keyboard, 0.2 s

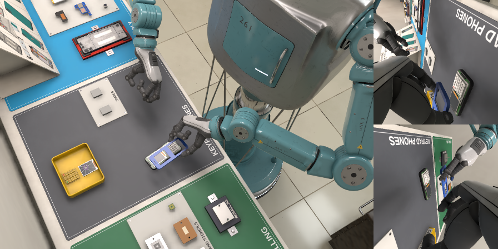R -89 1047 632, -52 75 -42, 63 0 -78, 29, tips 16 16 107, 16 77 108, 6 44 74. L 34 1078 485, -53 74 -42, 63 2 -77, 27, tips 14 -18 124, 15 -74 125, 6 -46 62. Base. Camera 1145, 5 89 46, 100 -5 0

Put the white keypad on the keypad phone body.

R> a1 w1 L> a12 f6 w14 x15
